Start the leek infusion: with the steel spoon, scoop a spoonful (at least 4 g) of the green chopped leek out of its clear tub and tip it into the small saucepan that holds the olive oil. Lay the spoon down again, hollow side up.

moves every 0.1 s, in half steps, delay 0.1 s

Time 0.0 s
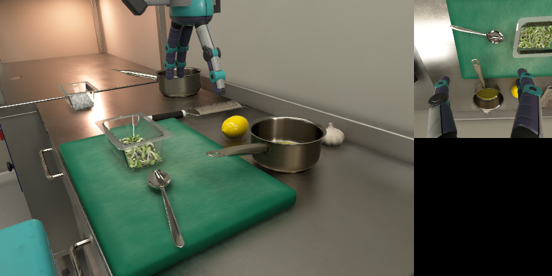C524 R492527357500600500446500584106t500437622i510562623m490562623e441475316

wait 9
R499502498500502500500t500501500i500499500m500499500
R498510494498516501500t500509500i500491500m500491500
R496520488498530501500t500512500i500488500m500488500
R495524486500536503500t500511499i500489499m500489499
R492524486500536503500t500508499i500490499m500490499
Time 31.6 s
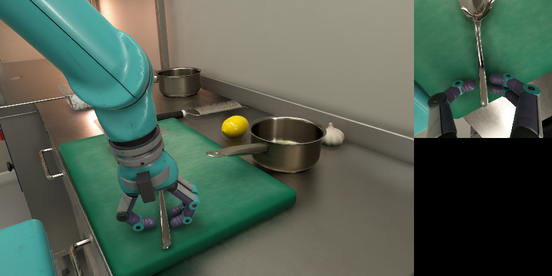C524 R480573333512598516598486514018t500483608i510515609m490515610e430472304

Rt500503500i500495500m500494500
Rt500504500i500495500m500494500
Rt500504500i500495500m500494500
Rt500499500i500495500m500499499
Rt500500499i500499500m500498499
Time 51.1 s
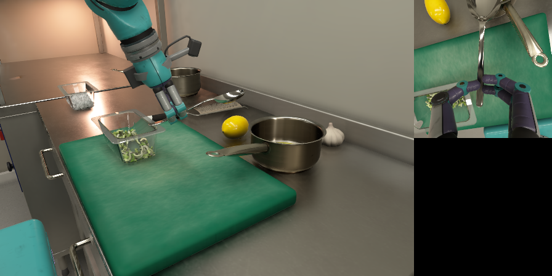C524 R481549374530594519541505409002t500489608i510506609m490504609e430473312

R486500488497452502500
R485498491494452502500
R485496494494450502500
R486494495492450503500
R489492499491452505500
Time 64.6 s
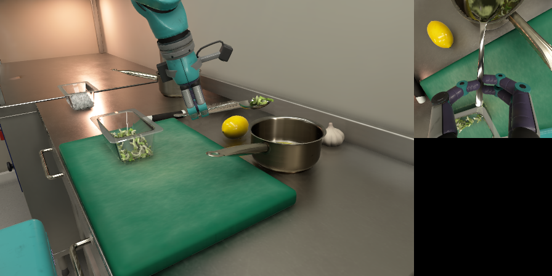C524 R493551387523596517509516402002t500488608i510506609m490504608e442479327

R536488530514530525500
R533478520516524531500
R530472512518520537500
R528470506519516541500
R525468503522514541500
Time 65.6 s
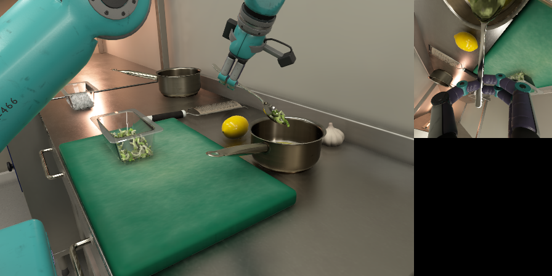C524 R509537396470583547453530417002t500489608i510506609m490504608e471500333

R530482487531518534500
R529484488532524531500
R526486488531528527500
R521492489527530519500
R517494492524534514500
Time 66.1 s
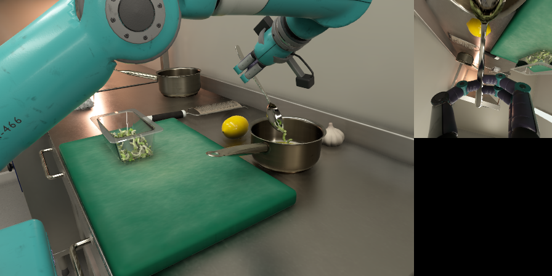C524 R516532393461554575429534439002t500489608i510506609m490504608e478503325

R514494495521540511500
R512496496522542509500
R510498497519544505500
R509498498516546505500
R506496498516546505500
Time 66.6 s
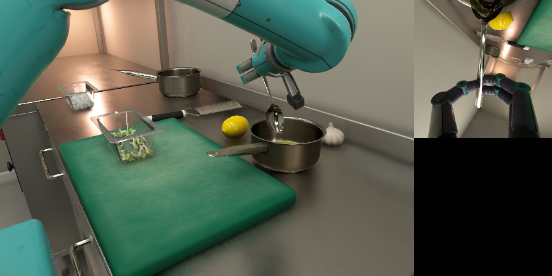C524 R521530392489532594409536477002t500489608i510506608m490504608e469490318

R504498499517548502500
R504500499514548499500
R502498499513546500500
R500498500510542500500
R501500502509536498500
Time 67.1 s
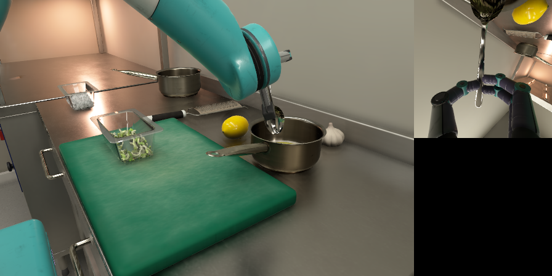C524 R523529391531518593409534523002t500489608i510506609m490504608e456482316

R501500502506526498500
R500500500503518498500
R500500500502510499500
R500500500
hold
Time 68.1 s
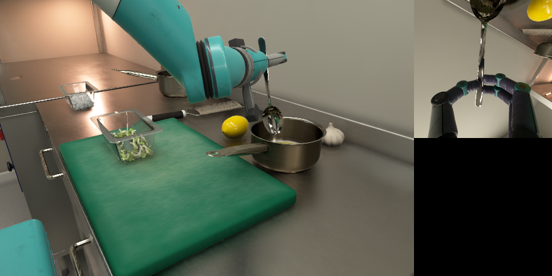C524 R523529391547514587415534540002t500489608i510506608m490504608e452480317

R502500499490462503500
R500500500488456501500
R497500500487452500500
R496500501484452499500
R494502502482454496500
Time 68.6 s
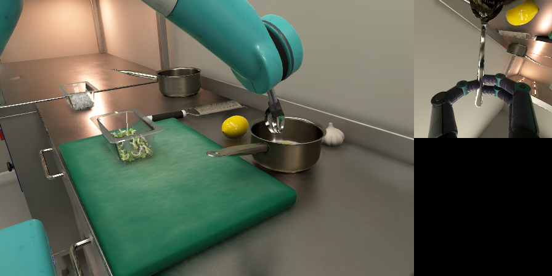C524 R522529392512524596406535503002t500489608i510506608m490504608e462485316

R491502502482454493500
R490502503482454493500
R488502504480456493500
R485504504478460491500
R484504505477464487500
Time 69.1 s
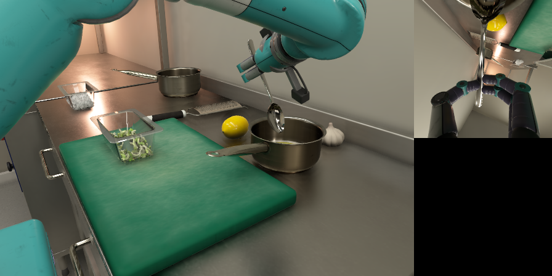C524 R519530392473541587417535458002t500488608i510506608m490504608e474496320

R482504509477466483500
R477506513473470478500
R473510514471476472500
R470512513471480469500
R470512510470482465500
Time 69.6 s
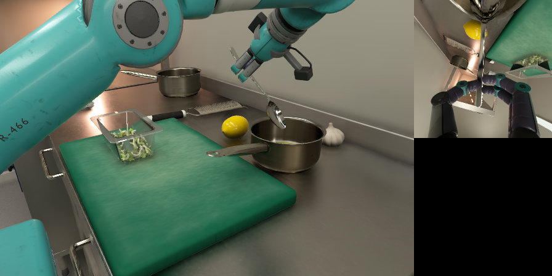C524 R513533394460567563440533427002t500488608i510506608m490504608e477505329

R472516509471486462500
R472520504472488461500
R474524500474488460500
R476528498475488458500
R476530498478486459500
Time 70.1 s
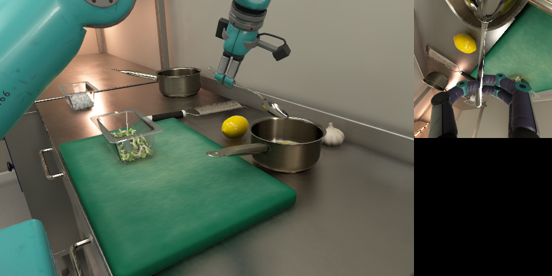C524 R506539396482591537462529412002t500489608i510506609m490504608e465495334

R475528497481484459500
R472528494481482459500
R469522486483480462500
R467514480487476470500
R463508468489468476500
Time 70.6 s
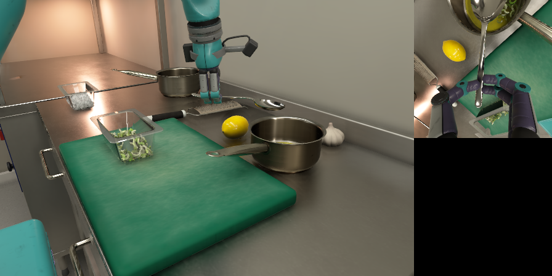C524 R499547394514597520487522403002t500489608i510506609m490504608e449484332

R460506458491460479500
R461504452494456482500
R462504451495454484500
R468504452496454488500
R471502452495454491500
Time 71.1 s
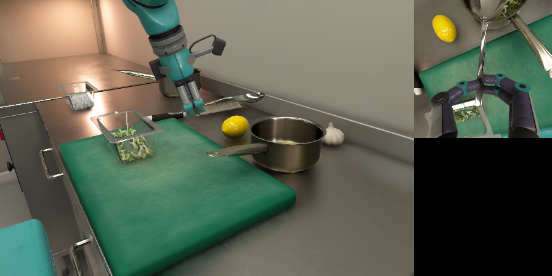C524 R489549382526594522528514405002t500489608i510506609m490504608e436475320

R476500456497452492500
R483500458495452496500
R488498459493452500500
R493496462491452502500
R496496462491452502500
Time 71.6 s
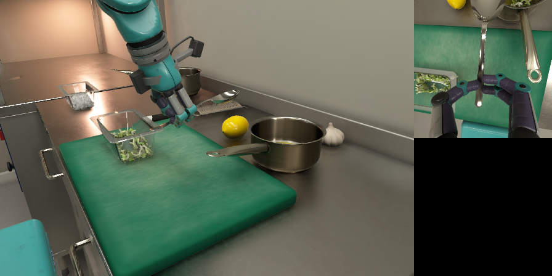C524 R483549370519594529568508427002t500489608i510506609m490504608e430472309

R499496463488452501500
R500496464487452500500
R503494465486454501500
R503494462486454501500
R505494461487452500500
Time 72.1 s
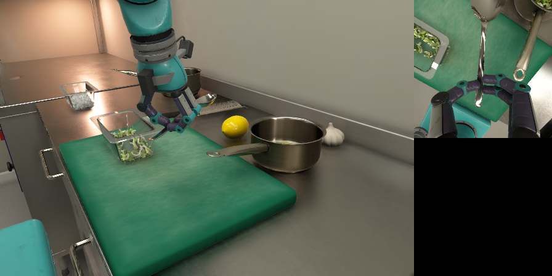C524 R482547360506597524593503463002t500489608i510506609m490504608e430472307

R504496459489452499500
R503496458488454497500
R502496453490456497500
R502504450494460499500
R501534446497464500500
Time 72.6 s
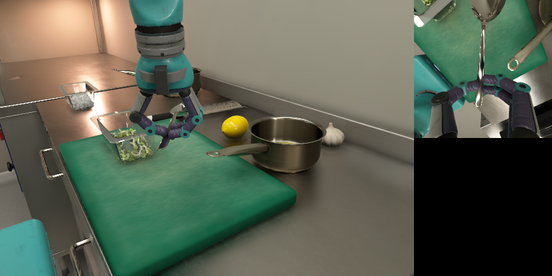C524 R483546348499599515600500507002t500489608i510506609m490504608e430472306

R498562446499468498500
R498576458499478498500
R500580474498486501500
R500572487
R499558496
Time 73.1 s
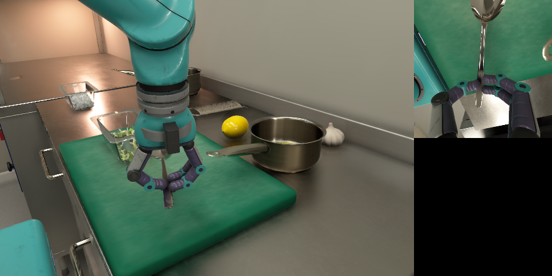C524 R483562336495599513595500532002t500489608i510506609m490504608e434472306

R499538498
R500522500
R501512502
R498506501
hold
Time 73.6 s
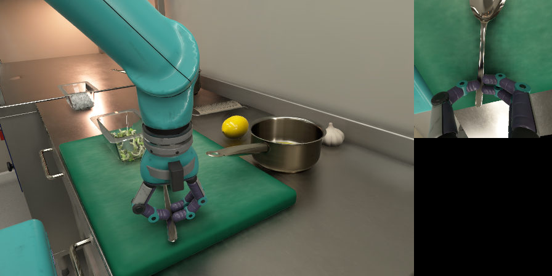C524 R483572335495599513595501532002t500489608i510506608m490504608e439474308

R500500500
hold
hold
Rt500504498
Rt500498501i500504501m500504501
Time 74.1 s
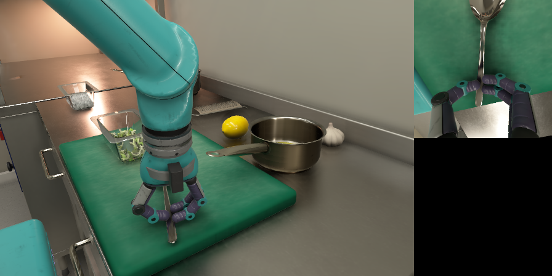C524 R482573335495599513595501532002t500489608i510506608m490504608e439474308

Rt500490501i500513501m500512501
Rt500484500i500517501m500522501
Rt500484499i500519500m500518500
Rt500489500m500515500
Rt500495500
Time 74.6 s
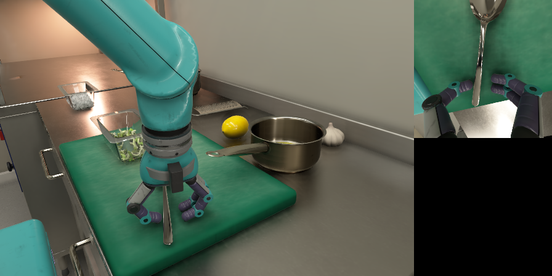C524 R482573335495599513595501532032t500475609i510521609m490521610e439474308

hold
hold
hold
hold
hold
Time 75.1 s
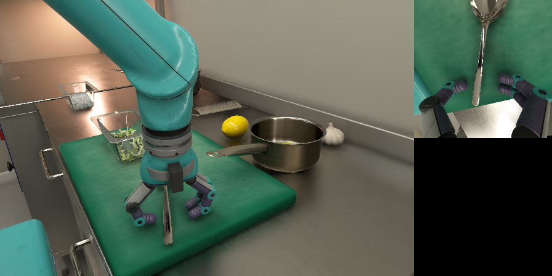C524 R482573335495599513595501532044t500470608i510528609m490529609e439474308

R500488500
R500470500
R500442500
R500418500
R500406500
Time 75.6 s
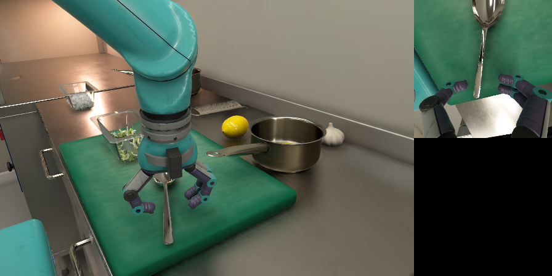C524 R482566335495599513595500532044t500470609i510528609m490529609e435473306

R500404500500500500500
R500418500
R500440500
R501468502
R501490502
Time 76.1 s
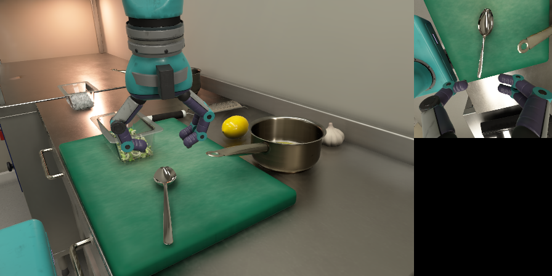C524 R482543335496599513595500532044t500470609i510528609m490529609e426471303

hold
hold
hold
hold
hold
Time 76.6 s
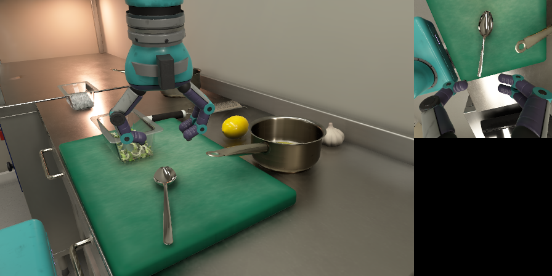C524 R482542335495599513595500532044t500470609i510528609m490529609e426471303

hold
hold
hold
hold
hold
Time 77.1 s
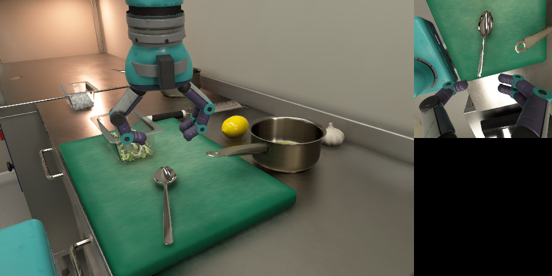C524 R482542335495599513595500532044t500470609i510528609m490529609e426471303

hold
hold
hold
hold
hold
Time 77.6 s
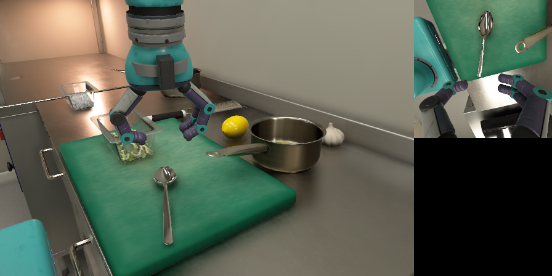C524 R482542335495599513595500532044t500470609i510528609m490529609e426471303

done
